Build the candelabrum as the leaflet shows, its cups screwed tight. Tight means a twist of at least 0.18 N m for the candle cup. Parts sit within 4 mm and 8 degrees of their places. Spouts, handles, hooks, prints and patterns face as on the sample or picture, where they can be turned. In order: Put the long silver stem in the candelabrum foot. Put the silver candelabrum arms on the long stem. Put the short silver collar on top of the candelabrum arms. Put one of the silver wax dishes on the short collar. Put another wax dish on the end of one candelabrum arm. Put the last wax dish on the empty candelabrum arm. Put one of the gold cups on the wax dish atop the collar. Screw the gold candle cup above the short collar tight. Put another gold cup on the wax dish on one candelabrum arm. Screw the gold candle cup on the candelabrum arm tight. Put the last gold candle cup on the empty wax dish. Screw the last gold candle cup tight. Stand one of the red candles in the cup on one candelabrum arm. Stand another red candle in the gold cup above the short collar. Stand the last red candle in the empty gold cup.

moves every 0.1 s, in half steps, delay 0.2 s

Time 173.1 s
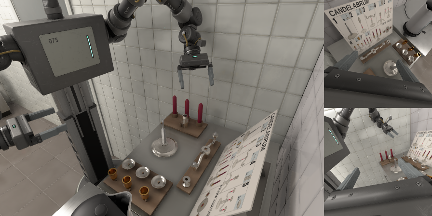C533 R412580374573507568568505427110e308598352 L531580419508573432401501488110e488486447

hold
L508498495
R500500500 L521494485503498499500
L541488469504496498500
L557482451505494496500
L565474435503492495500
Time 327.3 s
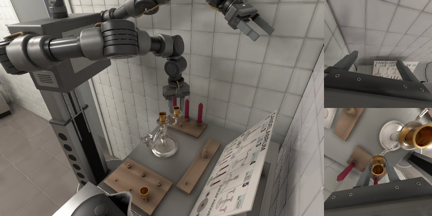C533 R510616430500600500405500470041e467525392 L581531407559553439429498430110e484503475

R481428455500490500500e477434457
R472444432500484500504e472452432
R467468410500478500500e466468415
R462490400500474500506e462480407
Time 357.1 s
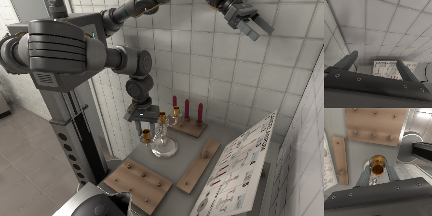C533 R478616390500600500401500513042e446518347 L581531407559553439429498430110e484502475

R500500500500382500500e504482512
R499500502500382500500
R499498502500384500500
R499498502500382500500
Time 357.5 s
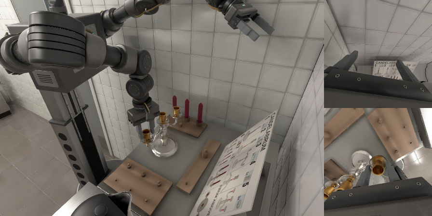C533 R478616390500600500424500435042e447515348 L581531407559553439429498430110e484502475

R500500500500380500500e502482511
R500500500500382500500e501496503
R500500500500382500500
R500500500500382500500
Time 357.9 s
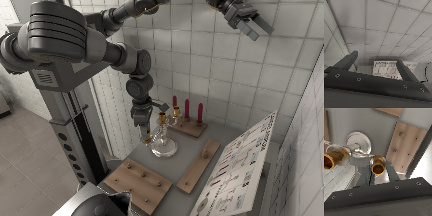C533 R478616390500600500498500400042e447512350 L581531407559553439429498430110e484502475

R500500500500382500500
R500498500500382500500e497506493
R499498502500382500500
R500500500500382500500
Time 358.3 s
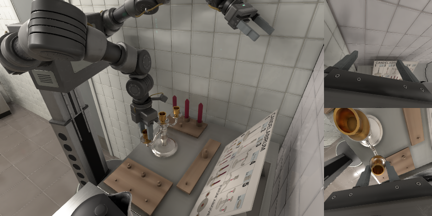C533 R478616390500600500572500431042e447511351 L581531407559553439429498430110e484502475

R500500500500380500500
R500500500500380500500e499506494
R499500502500382500500
R498500499500382500500
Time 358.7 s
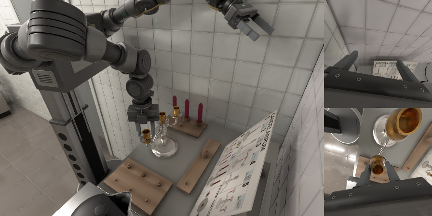C533 R478616390500600500600500508042e447511351 L581531407559553439429498430110e484502475

R500500500500408500500
R500500500500450500500
hold
hold
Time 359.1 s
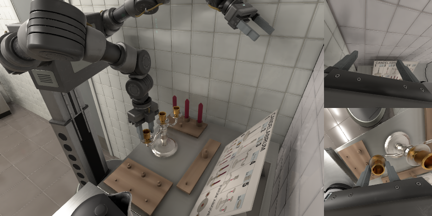C533 R478616390500600500566500576042e447511351 L581531407559553439429498430110e484502475

hold
hold
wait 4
R500500500500500500460
R500500500500500500460
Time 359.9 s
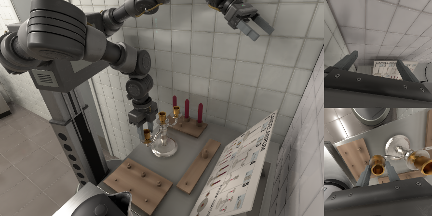C533 R478616390500600500560500580042e447511351 L581531407559553439429498430110e484502475

R500500500500500500460
R500500500500500500465
hold
hold
R500500500500526500500
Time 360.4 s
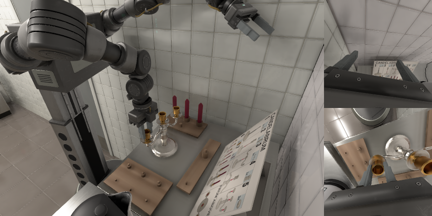C533 R478616390500600500560500580031e447511351 L581531407559553439429498430110e484502475

R500500500500572500500
R500500500500608500500e499510494
R500500500500622500500
R499500502500624500500
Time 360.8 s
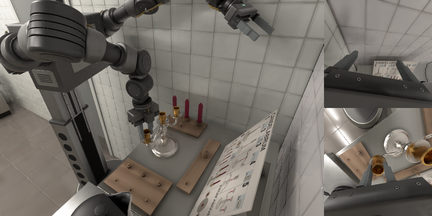C533 R478616390500600500582500557031e447512350 L581531407559553439429498430110e484502475

R499500502500624500500
R500500500500624500500e498514492
R500500500500624500500
R500500500500622500500
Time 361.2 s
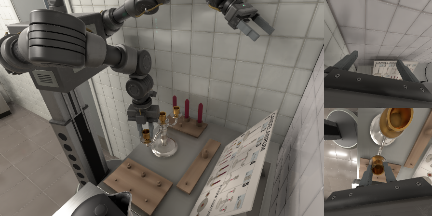C533 R478616390500600500596500473031e447515348 L581531407559553439429498430110e484502475

R500500500500624500500
R500500500500624500500e499510494
R500500500500624500500
R500500500501624498500
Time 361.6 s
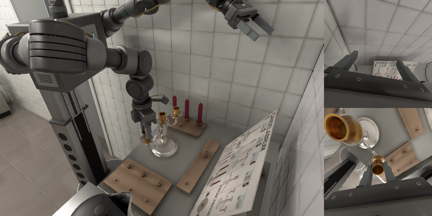C533 R478616390500600500541500409031e446519347 L581531407559553439429498430110e484502475

R500500500501624498500
R500500500501610498500
R500500500501586498500e498506496
R500500500500568500500
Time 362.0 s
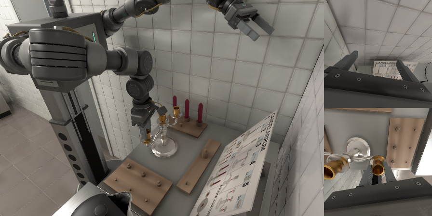C533 R478617390500600500457500410031e446522346 L581531407559553439429498430110e484502475

R500500500500560500500
R500500500500558500500
R500500500500558500500e501492503
R500500500500560500500e501482506
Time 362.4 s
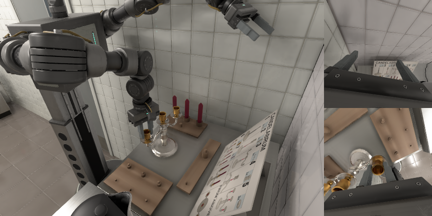C533 R478617390500600500420500440031e446523345 L581531407559553439429498430110e484502475

R500500500500558500500
R500500500500558500500
R500500500500558500500
R500500500500560500500
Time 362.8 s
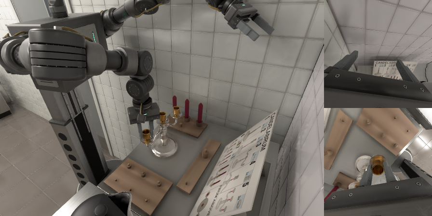C533 R478617390500600500402500478031e446522346 L581531407559553439429498430110e484502475

R500500500498560499500
R500500500500496500500
R500500500500472500500
hold
